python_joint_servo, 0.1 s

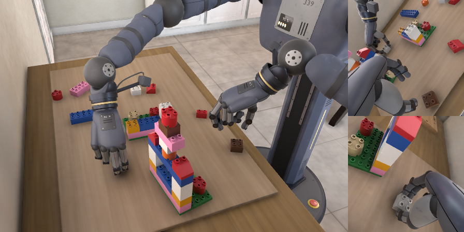R joints 82 6 -96 33 121 -54 -53, 702 -16 29, 0 0 -100, 37 93 0, 25, tips 15 27 124, 23 68 125, 6 68 125, -10 40 63, -21 39 56. L joints 62 50 -65 130 57 -73 36, 440 98 102, -1 0 -100, -77 64 1, 44, tips 15 -17 124, 23 -76 125, 6 -76 125, -10 -40 66, -21 -39 59. Torso joints 628. Base. Camera 902 474 576, -47 -63 -62, -81 59 1
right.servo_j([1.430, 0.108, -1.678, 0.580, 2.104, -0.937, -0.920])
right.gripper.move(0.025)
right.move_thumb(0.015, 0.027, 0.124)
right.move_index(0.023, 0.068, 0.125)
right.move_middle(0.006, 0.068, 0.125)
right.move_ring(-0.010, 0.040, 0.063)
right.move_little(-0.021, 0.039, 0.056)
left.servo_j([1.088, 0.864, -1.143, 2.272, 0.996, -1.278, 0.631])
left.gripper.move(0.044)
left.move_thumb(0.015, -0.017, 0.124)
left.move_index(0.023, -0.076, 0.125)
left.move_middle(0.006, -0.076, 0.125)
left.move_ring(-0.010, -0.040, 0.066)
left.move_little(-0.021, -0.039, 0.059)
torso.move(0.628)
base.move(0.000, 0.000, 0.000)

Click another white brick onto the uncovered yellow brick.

right.servo_j([1.471, 0.159, -1.685, 0.675, 2.093, -0.942, -0.864])
right.gripper.move(0.011)
right.move_thumb(0.019, 0.063, 0.108)
right.move_index(0.021, 0.048, 0.118)
right.move_middle(0.005, 0.050, 0.117)
right.move_ring(-0.010, 0.040, 0.061)
right.move_little(-0.020, 0.040, 0.054)
left.servo_j([1.084, 0.864, -1.146, 2.273, 0.988, -1.275, 0.632])
left.move_thumb(0.015, -0.018, 0.124)
left.move_index(0.023, -0.077, 0.125)
torso.move(0.631)
